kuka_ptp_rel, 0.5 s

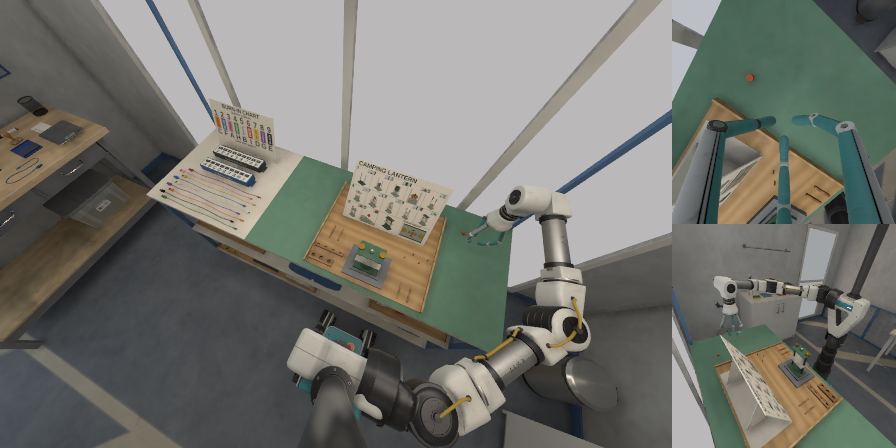R joints 91 45 -78 59 -96 100 6, 661 -343 152, -1 0 -100, -99 -13 1, 29, tips 0 -21 199, 18 10 200, -18 11 200. Torso joints 360. Base. Camera 65 18 1007, 43 20 -88, 42 -91 -1

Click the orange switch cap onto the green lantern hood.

PTP_REL {A1 1.72, A2 0.91, A3 0.07, A4 1.87, A5 0.20, A6 0.80, A7 0.96}
SET_torso({t1 -43.2})
